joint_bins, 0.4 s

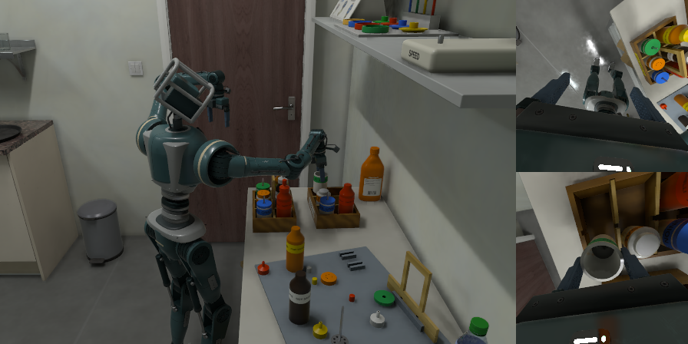R joints 76 26 -61 52 59 -96 61, 635 -278 157, 10 -9 -99, -66 -75 0, 66. L joints 135 36 -96 108 131 -98 74, 334 114 416, 0 0 -100, 0 -100 0, 110. Torso joints 497. Base. Camera -846 -1330 982, 64 65 -41, 71 -71 -1

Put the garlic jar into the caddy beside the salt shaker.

115 126 127 123 123 143 127 145 128 128 128 128 128 128 128 255 128 128 128 128
